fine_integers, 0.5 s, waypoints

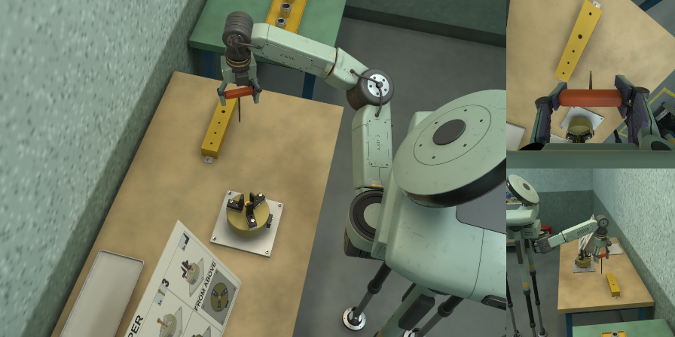R 649 -302 202, 0 0 -100, -86 -52 0, 78. Base. Camera 349 616 1351, 14 -52 -84, -96 -29 1
64949,-30248,20227,27323,-15414,-7,7787,0,0,0

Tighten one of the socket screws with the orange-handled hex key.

54352,-13253,23729,30733,-6606,10,6817,-16,-10,-1
